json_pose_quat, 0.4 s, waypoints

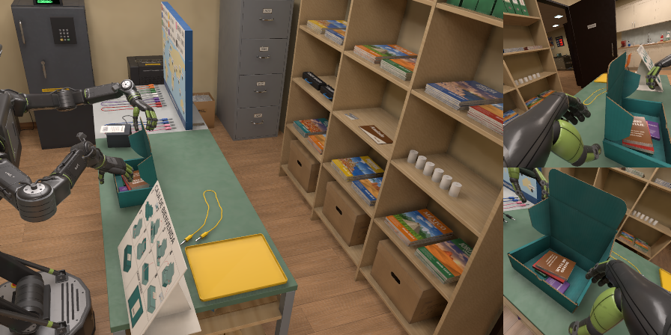R 427 -134 998, -4 31 -95, 98 19 3, 80, tips 15 0 124, 21 94 125, 4 95 125, -13 95 122, -28 96 106. L 581 180 1043, -16 -56 -81, -68 66 -31, 49, tips 15 -15 124, 21 -79 125, 4 -79 125, -12 -80 122, -27 -82 109. Base. Camera 372 -1543 1899, 34 78 -52, 93 -36 7
{"right": {"position": [0.427, -0.134, 0.998], "rotation": [0.114, -0.625, -0.764, -0.110], "gripper": 0.080, "thumb": [0.015, 0.000, 0.124], "index": [0.021, 0.094, 0.125], "middle": [0.004, 0.095, 0.125], "ring": [-0.013, 0.095, 0.122], "little": [-0.028, 0.096, 0.106]}, "left": {"position": [0.581, 0.180, 1.043], "rotation": [0.184, 0.333, -0.892, 0.245], "gripper": 0.049, "thumb": [0.015, -0.015, 0.124], "index": [0.021, -0.079, 0.125], "middle": [0.004, -0.079, 0.125], "ring": [-0.012, -0.080, 0.122], "little": [-0.027, -0.082, 0.109]}, "base": [0.000, 0.000, 0.000]}

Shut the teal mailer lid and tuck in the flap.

{"right": {"position": [0.452, -0.167, 1.013], "rotation": [0.181, -0.584, -0.773, -0.170], "index": [0.021, 0.095, 0.125], "little": [-0.028, 0.096, 0.107]}, "left": {"position": [0.572, 0.169, 1.064], "rotation": [0.229, 0.394, -0.842, 0.289], "gripper": 0.050, "index": [0.021, -0.080, 0.125]}}
